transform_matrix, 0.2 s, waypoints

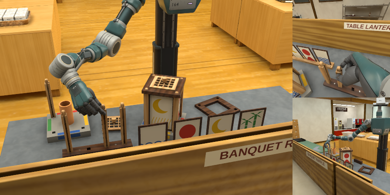R 584 -448 189, 5 60 -80, 100 -4 3, 5, tips 15 31 124, 17 59 126, 7 44 71, -9 40 63, -21 39 57. Base. Camera 1522 -503 800, -83 20 -51, 23 97 0
matrix: 0.011 0.999 0.051 0.584 0.799 -0.039 0.600 -0.448 0.602 0.034 -0.798 0.189; gripper: 0.005; thumb: 0.015 0.031 0.124; index: 0.017 0.059 0.126; middle: 0.007 0.044 0.071; ring: -0.009 0.040 0.063; little: -0.021 0.039 0.057
base: 0.000 0.000 0.000

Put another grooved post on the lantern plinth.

matrix: 0.010 0.999 0.051 0.584 0.799 -0.039 0.600 -0.447 0.602 0.035 -0.798 0.189; gripper: 0.000; thumb: 0.018 0.058 0.113; index: 0.021 0.031 0.113; middle: 0.007 0.044 0.068; ring: -0.009 0.040 0.061; little: -0.020 0.040 0.054
